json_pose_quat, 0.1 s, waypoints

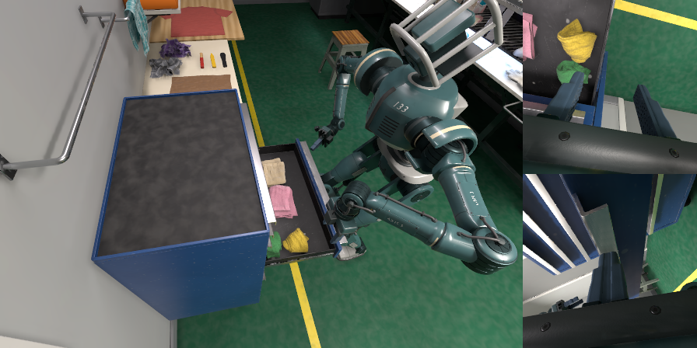R 222 -238 642, 81 54 -22, -25 -3 -97, 0. L 386 322 858, 8 0 -100, 0 100 0, 59. Base. Camera 712 651 1639, -15 -60 -79, -98 19 4
{"right": {"position": [0.222, -0.238, 0.642], "rotation": [0.566, -0.668, 0.408, -0.259], "gripper": 0.000}, "left": {"position": [0.386, 0.322, 0.858], "rotation": [0.042, 0.000, 0.999, -0.002], "gripper": 0.059}, "base": [0.000, 0.000, 0.000]}

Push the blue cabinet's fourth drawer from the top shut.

{"right": {"position": [0.228, -0.238, 0.641]}, "left": {"position": [0.386, 0.321, 0.858], "rotation": [0.042, 0.000, 0.999, 0.000]}, "base": [0.001, 0.000, 0.000]}
